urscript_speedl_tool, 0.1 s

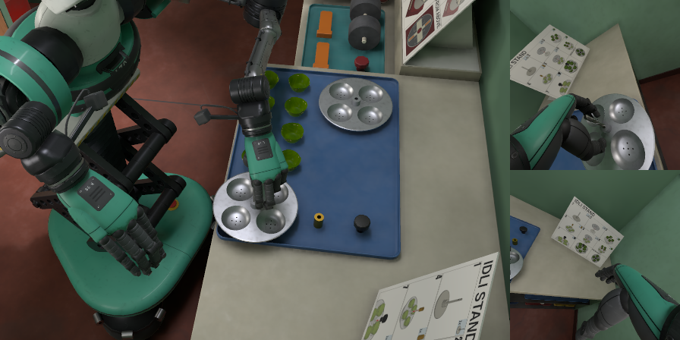R -200 754 455, 0 100 0, 85 0 -53, 96, tips 15 -12 123, 21 106 124, 4 106 125, -13 107 122, -28 104 102. L -3 999 707, 0 100 -2, -29 2 96, 40, tips 15 -20 124, 24 -74 125, 6 -75 125, -10 -40 65, -22 -39 58. Base. Camera 1073, -1 79 61, 100 1 0

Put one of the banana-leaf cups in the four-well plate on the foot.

speedl(in_tool([0.000, 0.000, 0.000, 0.00, 0.00, 0.00]), a=5) # right
rq_move(0) # right
set_thumb([0.000, 0.000, 0.000]) # right
set_index([0.000, 0.000, 0.000]) # right
set_middle([0.000, 0.000, 0.000]) # right
set_ring([0.000, 0.000, 0.000]) # right
set_little([0.000, 0.000, 0.000]) # right
speedl(in_tool([-0.190, 0.056, -0.019, -0.04, -0.01, -0.08]), a=5) # left
rq_move(87) # left
set_thumb([0.000, 0.016, 0.000]) # left
set_index([0.000, -0.022, 0.000]) # left
set_middle([0.000, -0.022, 0.000]) # left
set_ring([0.000, 0.000, 0.000]) # left
set_little([-0.002, 0.002, 0.010]) # left
set_base([0.000, 0.000, 0.00])
